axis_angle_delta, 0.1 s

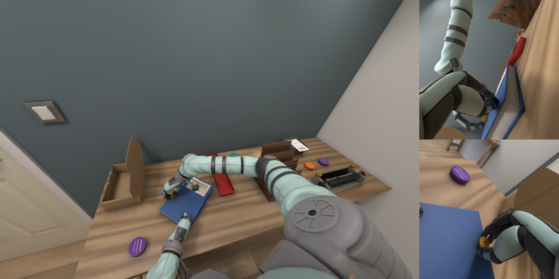R 471 -145 45, 0 0 -100, 37 93 0, 15, tips 11 25 104, 20 53 105, 5 52 105. L 353 -143 40, 63 -29 -72, -33 73 -59, 0, tips 10 -39 103, 18 -41 105, 3 -42 106. Base. Camera 108 -53 645, 62 -49 -61, -59 -81 5

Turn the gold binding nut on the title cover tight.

right position: 0.1 0.0 -0.1; rotation: -0.12 0.14 0.98 0.2; gripper: 0.0; thumb: 0.3 1.0 -0.3; index: -0.1 -0.3 -0.1; middle: 0.0 -0.4 -0.1
left position: 0.0 0.1 -0.5; rotation: 0.71 0.70 0.13 0.5; thumb: 0.3 -0.2 0.0; index: -0.1 0.6 -0.2; middle: 0.1 0.5 -0.3
base: 0.0 0.0 0.0
